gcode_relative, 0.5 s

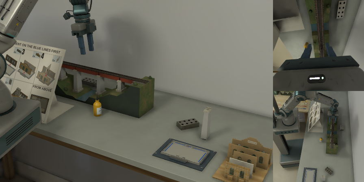R 546 -142 226, -3 -14 -99, 98 -22 0, 48. Camera -1038 -855 788, 88 27 -40, 30 -95 2

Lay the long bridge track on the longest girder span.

G91 G1 X-48.8 Y14.3 Z43.8
